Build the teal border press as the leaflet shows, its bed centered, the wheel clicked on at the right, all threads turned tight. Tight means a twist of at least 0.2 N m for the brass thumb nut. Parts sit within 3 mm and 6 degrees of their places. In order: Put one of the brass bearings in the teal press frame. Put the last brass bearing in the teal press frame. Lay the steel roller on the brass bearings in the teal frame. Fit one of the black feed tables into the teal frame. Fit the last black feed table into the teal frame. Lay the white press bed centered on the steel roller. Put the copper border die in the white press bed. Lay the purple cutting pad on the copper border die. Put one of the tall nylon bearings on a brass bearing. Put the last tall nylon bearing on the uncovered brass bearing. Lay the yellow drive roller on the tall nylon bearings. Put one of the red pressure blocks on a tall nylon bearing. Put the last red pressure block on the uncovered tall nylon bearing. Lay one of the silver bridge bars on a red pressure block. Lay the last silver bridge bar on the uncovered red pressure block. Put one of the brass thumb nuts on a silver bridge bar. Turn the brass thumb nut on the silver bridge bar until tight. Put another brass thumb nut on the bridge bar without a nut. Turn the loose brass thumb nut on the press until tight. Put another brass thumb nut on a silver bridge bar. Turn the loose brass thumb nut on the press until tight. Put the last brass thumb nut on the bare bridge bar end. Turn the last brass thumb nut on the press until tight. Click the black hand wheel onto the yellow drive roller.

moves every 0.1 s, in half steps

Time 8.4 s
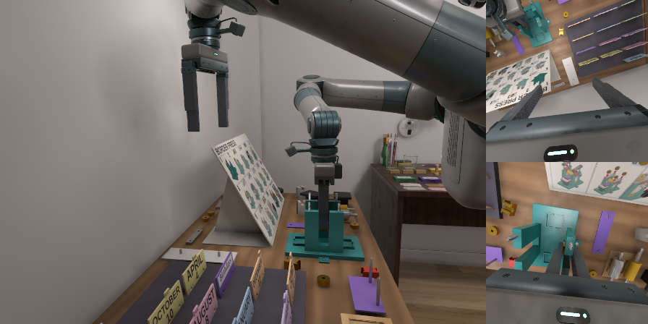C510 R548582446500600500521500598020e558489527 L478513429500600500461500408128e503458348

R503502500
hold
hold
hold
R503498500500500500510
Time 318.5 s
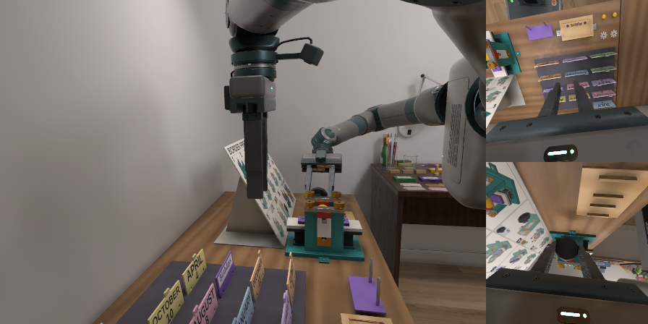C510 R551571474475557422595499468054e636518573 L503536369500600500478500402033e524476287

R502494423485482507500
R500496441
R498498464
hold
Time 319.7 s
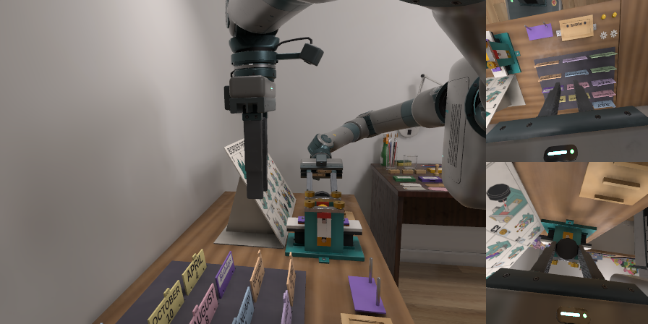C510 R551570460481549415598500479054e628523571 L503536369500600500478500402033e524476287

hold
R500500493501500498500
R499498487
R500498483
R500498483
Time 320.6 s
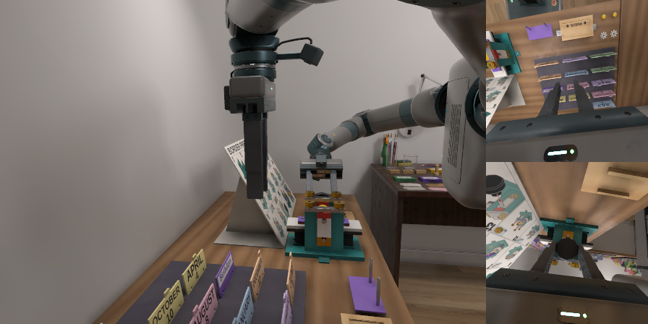C510 R550570457482550415598499479054e624521571 L503536369500600500478500402033e524476287

R503498500
hold
R502498494
R500498486
R498498479
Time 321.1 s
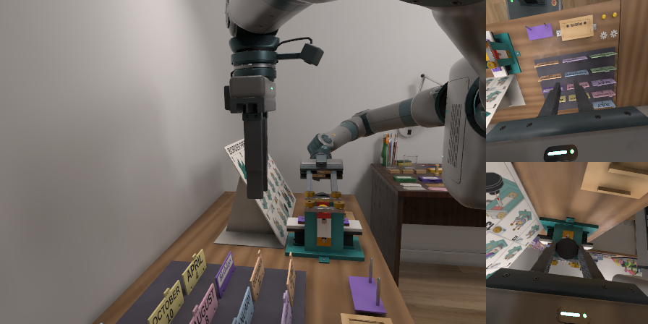C510 R550570456482550415598499479054e624521571 L503536369500600500478500402033e524476287

R496498475
R497498473
R497498476
R496498468
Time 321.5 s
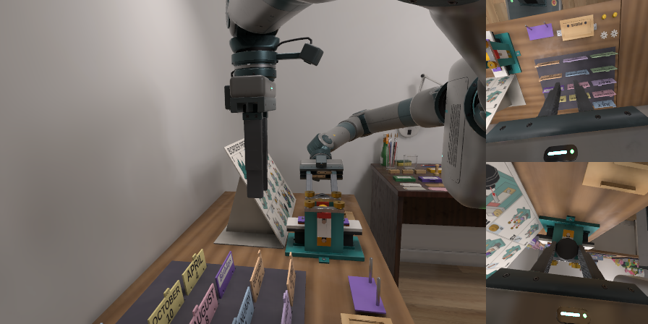C510 R550570455482550416598499479054e621521570 L503535370500600500478500402033e524476287

R495498462
R494498459
hold
R496498471499500502500
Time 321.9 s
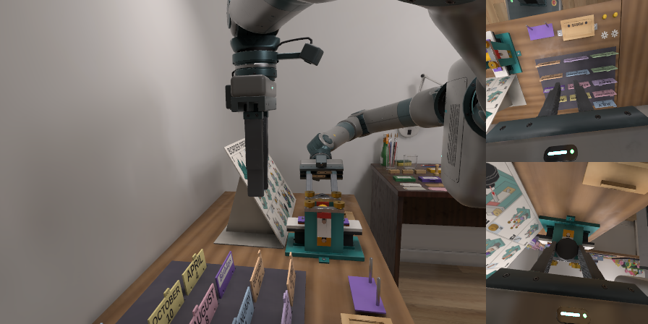C510 R550570454482551416598499479054e620521570 L503535371500600500478500402033e524476287

R500498483
R502498494
R504498505
R506498509
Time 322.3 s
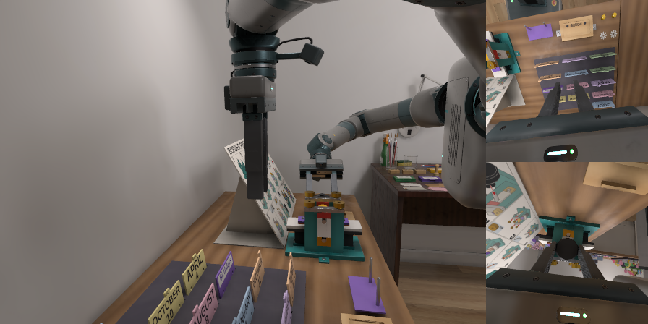C510 R550570455482551416598500479054e621521570 L503536369500600500479500402033e525476286

R504498508
hold
hold
hold
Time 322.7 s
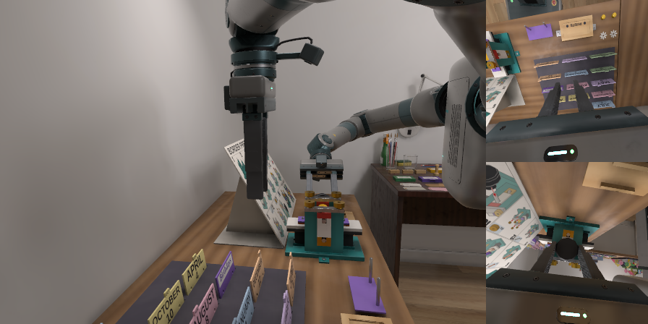C510 R550570455482550416598500479054e622522570 L503536369500600500479500402033e524476286

hold
R503498500
R501498498500500500516
R502498497
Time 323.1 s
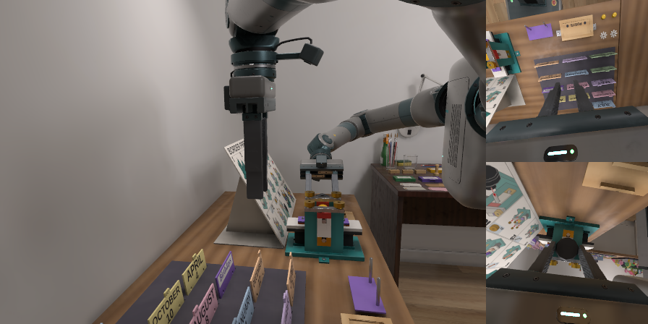C510 R550570455482551416598500479059e622522570 L503536369500600500478500402033e524476287

hold
hold
R502498501
R505490513
R508482527
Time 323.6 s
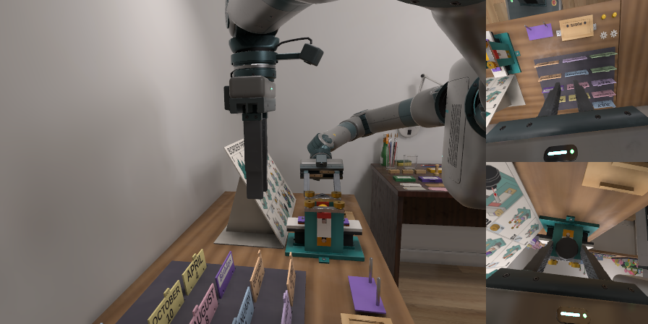C510 R550570456482551416598500479070e623522570 L503536369500600500478500402033e524476287

R512468545503500500500
R514458556
R515444562511500498500
R515434559517500497500
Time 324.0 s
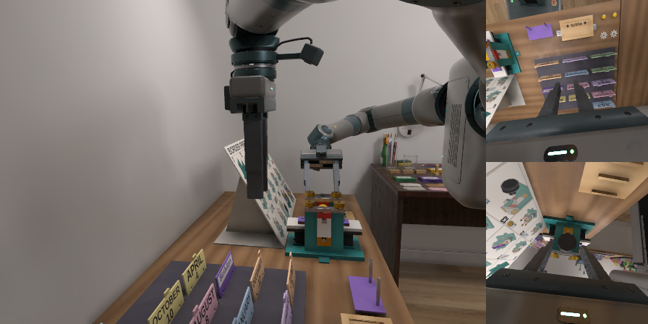C510 R552564464482552417598500479070e630518573 L503536369500600500478500402033e524476287

R514424554525500496500
R513420548529500493500e507424507
R512418545532500493500e495420504
R511422544532500493500e490424500 Le499498502
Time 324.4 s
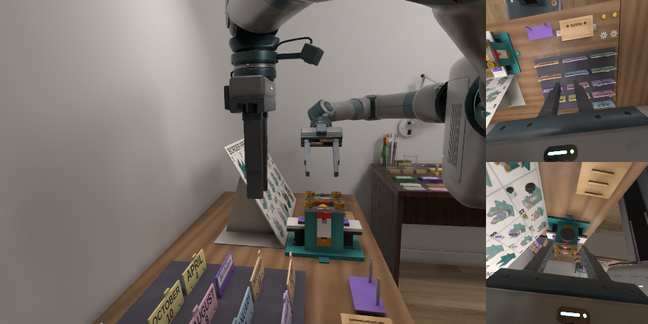C510 R554550473484566427598500478070e632506574 L503536369500600500478500402033e524475287

R509436536526500494500
R508450527519500497500
R506470516511500498500
R504484508
